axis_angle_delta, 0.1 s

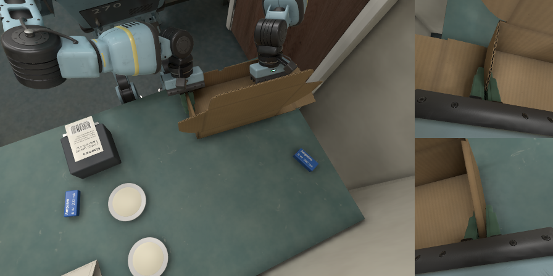R 496 66 31, 52 -5 -86, -10 -100 0, 9. L 558 322 22, 54 -6 -84, -10 -99 0, 3. Base. Camera 820 -53 738, -28 18 -94, 41 91 5

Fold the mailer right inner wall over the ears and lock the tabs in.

right position: 0.0 0.2 -0.7; rotation: 0.42 0.91 0.01 0.7; gripper: 0.8
left position: 0.0 0.1 -1.2; rotation: -0.23 -0.97 -0.04 1.9; gripper: 0.4
base: 0.0 0.0 0.0
